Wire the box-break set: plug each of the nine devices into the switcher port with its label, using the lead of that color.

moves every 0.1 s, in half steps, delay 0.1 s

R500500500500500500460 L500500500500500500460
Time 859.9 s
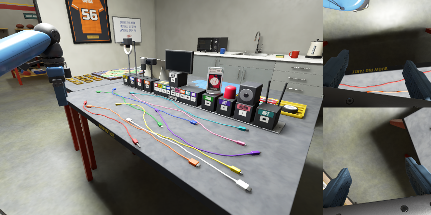C523 R583526278500600500454500589094e506476261 L404557404500600500454500589094e379516330

R492504499500502500460 L500500502500500500460
R481510497502504498460 L503502504502498498460
R461520494503506493460 L505502509503498495500
R440532491504510489460 L510504515503496493460
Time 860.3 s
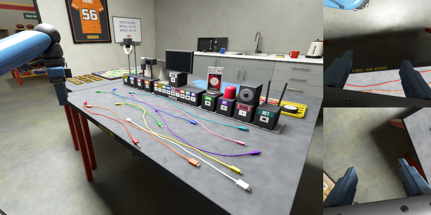C523 R580527278501600501456500590064e504479260 L405557404501600501453500588074e379516330

R424542489506514487473 L513508522504494489463
R413548487506516487500 L517510530506494487500
R411550485504516487500 L521512535508492487500
R411550485504516485500 L524512539510490484500
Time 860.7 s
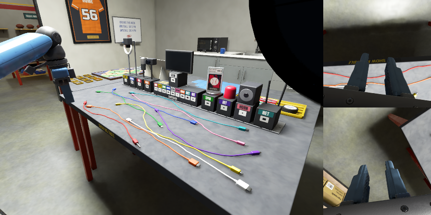C523 R563537275512599504466500594030e485499256 L408559410509599505450500586030e380516332

R411550487504516485500 L524512539510490484500
R413550487504516485500 L526512541512490484500
R413550485504516485500 L526512541512490484500
R413550485504516485500 L524512539512492484500
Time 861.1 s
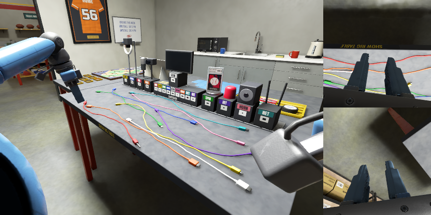C523 R541549272525597505479501598030e452514249 L415562420521597515442500582030e381517335

R411550483504516485500 L524512539512492484500
R411550483504514485500 L522512537510492486500
R415546484502514486500 L517508532508492489500
R421544485500514486500 L514506524507494491500
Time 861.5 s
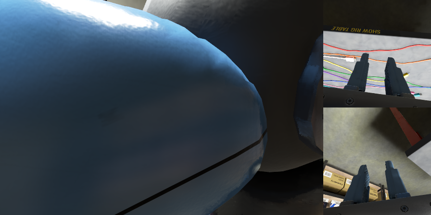C523 R524559269535593504489500599030e431517243 L419565427529593523438500579030e382517337

R440536489501512490500 L511504517505496493500
R460524492501508494500 L507504509503496495500
R479512495 L505502505
L502500502502500500500
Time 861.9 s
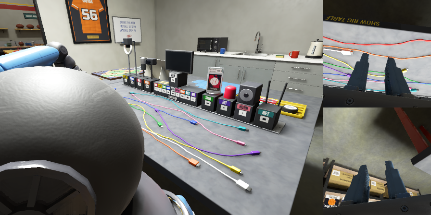C523 R512566266542591501497500600030e414514236 L421566431532591527435501576030e382517338

R500500502500500500500
hold
hold
B501501501
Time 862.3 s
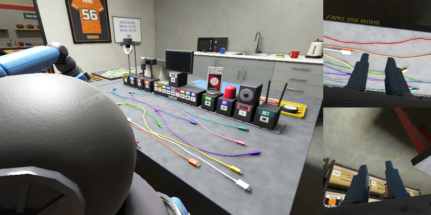C523 R512566266542591501497500600030e413514235 L421566431532591527436500576030e382517337

B504503502
B509507504
B514511506
B518514509
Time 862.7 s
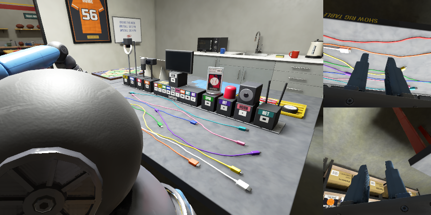C523 R513566271542591502496500600030e415514240 L421565434532590528435500576030e383517341

B521517510
B525521512
B528523514
B531525516
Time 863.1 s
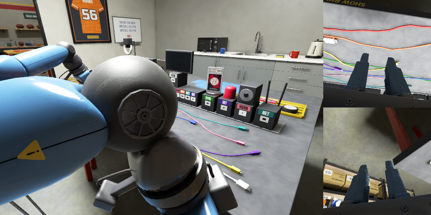C523 R519566287542591503493500600030e420514249 L421565447531590529432500574030e386517350

B533527516
B536530517
B538532519
R500500502 B540533520
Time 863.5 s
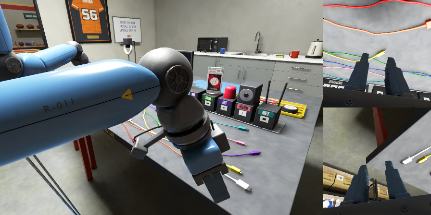C523 R526566311542591505487500599030e429514269 L420565466530590531429500570030e389517367

B540533520
B541534520
B541534520
B541534520
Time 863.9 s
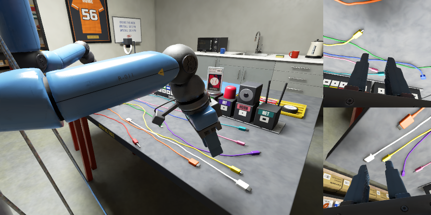C523 R533566342541591508481500598030e439514293 L417566490528591532424500565030e393517389

B541533520
B540532520
B538531519
B535530517
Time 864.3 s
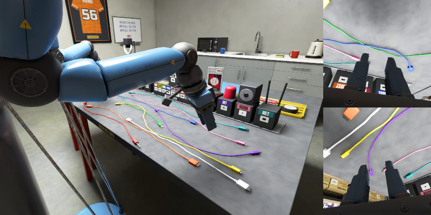C523 R538566376541591511475500597030e449514323 L413566515525591534420500560030e396517415

B533527516
B530525515
B528522514
B524520512
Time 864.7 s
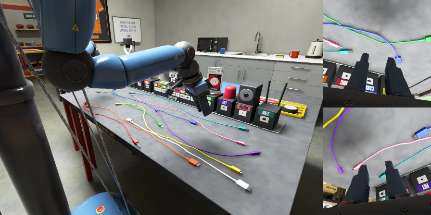C523 R540566399540591512470500595030e453514342 L409566533524591535417500556030e396517432

B521517510
B517513508
B512509506
B508506504
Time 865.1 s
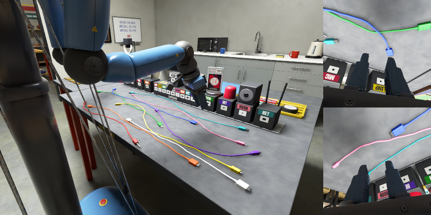C523 R541566411540591513468500595030e455514351 L406566542523591535416500554030e396517440

B504503502
hold
hold
hold
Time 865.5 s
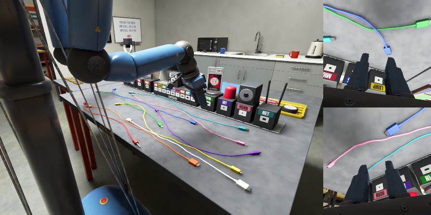C523 R541566413540591514467500594030e456514354 L406566543523591536416500554030e396517442

hold
hold
R500500502500504500500 L500500502500498500500
R498500502500510500500 L501498504
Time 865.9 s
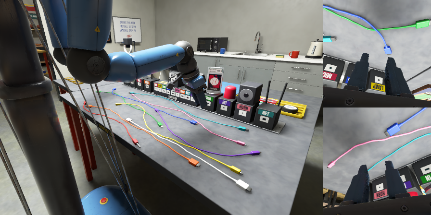C523 R541566413540591514468500595030e456514354 L406566543523591536416500554030e396517442

R497500507500518500500 L501498506500494500500
R498500510500526500500 L503500510500492500500
R496500515500532500500 L505500518500488500500
R494502517500536500500 L505502521500486500500
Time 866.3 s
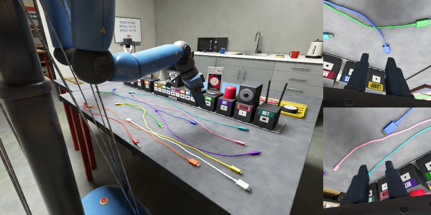C523 R541566415542591507483500599030e459515354 L406566545521590537413500549030e396517443

R494504517500536500500 L506504525500484500500
R494508515500536500500 L504508528500480500500
R494512515500536500500 L504512526500480500500
R494514515500534500500 L502516526500480500500
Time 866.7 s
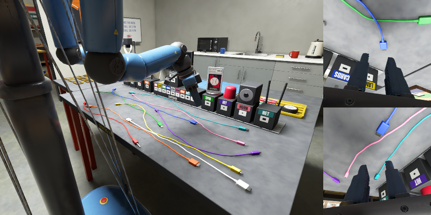C523 R539567418542590495511500599030e464516358 L407567551516591539407500537030e396517447

R494518513500534500500 L504522524500480500500
R492522513500536500500 L504526524500480500500
R490524516500536500500 L502530524500482500500
R492526515500536500500 L499534522500482500500
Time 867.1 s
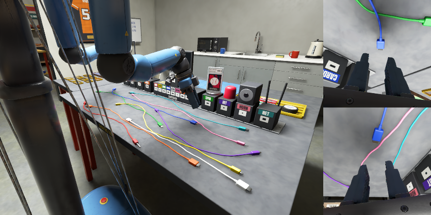C523 R538572422540590484537500593030e470517364 L408572556510591541403500522030e397516451

R492530515502536502500 L499534520500482500500
R490532514502534502500 L500532516500484500500
R490532512500532500500 L502526514500488500500
R492530511500530500500 L499522508500490500500
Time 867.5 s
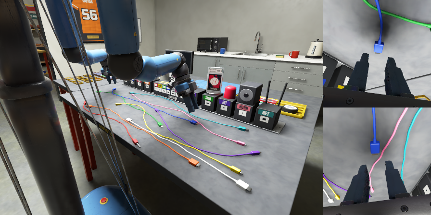C523 R536579425534591474561500579030e474517371 L408580560504591542400500510030e397516456

R493522509500522500500 L499514506
R497512505500512500500 L499508504500496500500
R498504500
R500500500
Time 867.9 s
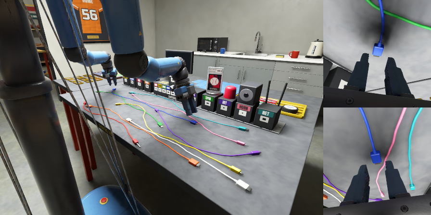C523 R535583426530590469571500570030e477516376 L408583562502591542400500505030e398515459

hold
R500500500
hold
hold
R503510495500502500497 L501510506
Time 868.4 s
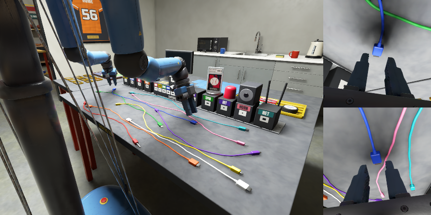C523 R535583426530590470571500570030e477516376 L408583562502591542400500505030e398515459

R507520491 L502520512502502502500
R506528489500500502500 L502528512
R505532493 L501534508
R501530496 L499532504
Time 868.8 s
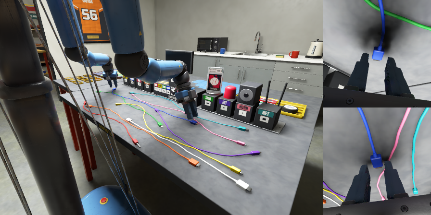C523 R536589425529591469572501570027e478516377 L408589564502590543400500506030e398515462

R500524498 L498524502
R500514500 L500512500
hold
hold
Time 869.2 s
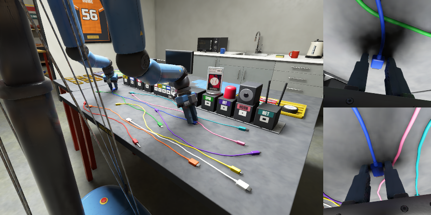C523 R536592425529591470572500570027e479516378 L408592564502590543400500506030e398514463

hold
hold
R500500498500500500473 L500500500500500500470
hold
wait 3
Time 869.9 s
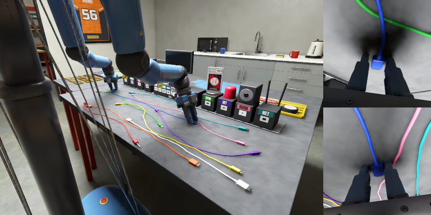C523 R536592424529591470572500570025e478516377 L408592564502590543400500506022e398514463

hold
R500496502 L500496500
R500486502 L500486502
R503472504 L503472504
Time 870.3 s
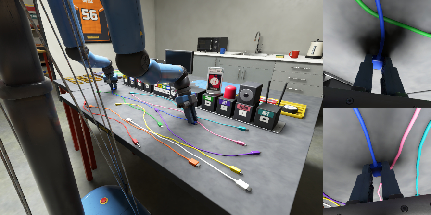C523 R536592424529591470572500570019e478516377 L408592564502590543400500506019e398515463

R503448506500498500500 L505448505500502500500
R502428512500494500500 L507426505500504500500
R491422524500482500500 L508422501500508500500
R482428531500470500500 L510428497500512500500
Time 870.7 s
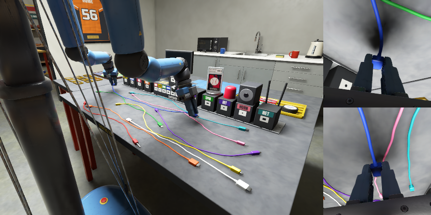C523 R536579427530591471569500573019e477516376 L409579565503590543400499508019e398515461

R475444534500466500500 L507444493500516500500
R473458534498464500500 L505458493500516500500
R471468537498464500500 L505468493500516498500
R471474539500464500500 L505474493500516498500
